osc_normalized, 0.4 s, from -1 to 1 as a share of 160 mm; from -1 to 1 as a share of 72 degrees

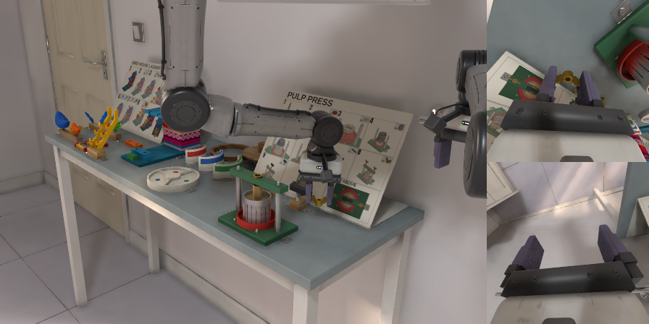R 158 -248 248, -1 -4 -100, 54 84 -4, 94. L 307 47 78, 0 0 -100, -12 99 0, 37. Base. Camera -732 -133 549, 88 32 -34, 34 -94 0

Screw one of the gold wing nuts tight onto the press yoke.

[0.000, 0.000, 0.000, 0.000, 0.000, 0.000, -1.00, -0.185, 0.174, 0.363, 0.000, 0.000, 0.569, 0.43, 0.000, 0.000, 0.000]
